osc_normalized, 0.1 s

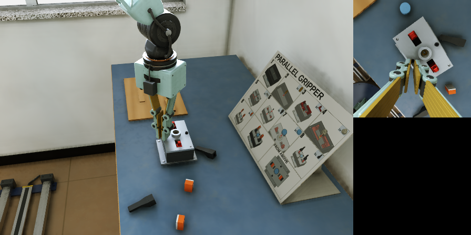R 738 215 99, 1 0 -100, 73 -68 1, 7. Camera 628 -513 710, 16 78 -60, 98 -20 1

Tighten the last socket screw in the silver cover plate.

[-0.008, 0.013, 0.006, -0.007, 0.001, -0.242, 1.00]
